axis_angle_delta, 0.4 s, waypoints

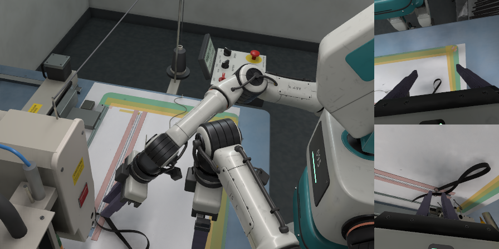R 639 113 45, 50 11 -86, -21 98 0, 31. L 394 197 185, 0 0 -100, 0 100 0, 128. Camera 405 624 866, 7 -73 -68, -98 -17 8

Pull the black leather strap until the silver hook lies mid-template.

right position: 0.2 0.0 -0.3; rotation: 0.45 -0.77 0.45 0.4
left position: 0.0 0.0 0.0
